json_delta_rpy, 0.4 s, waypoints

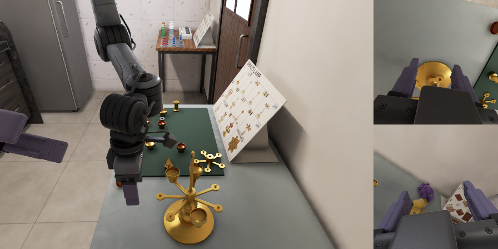R 398 -170 430, 89 42 -17, 38 -48 79, 94. L 357 5 158, 0 0 -100, -57 82 0, 58. Base. Camera 651 -263 597, -42 72 -55, 85 52 3

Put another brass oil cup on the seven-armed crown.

{"right": {"position": {"x": 0.0, "y": 0.2, "z": -0.3}, "rotation": {"roll": 0.0, "pitch": -0.2, "yaw": 0.0}}, "left": {"position": {"x": -84.0, "y": 117.4, "z": -25.5}, "rotation": {"roll": 0.1, "pitch": 0.2, "yaw": 0.0}}, "base": {"forward": 0.0, "left": -0.1, "turn_left": 0.0}}
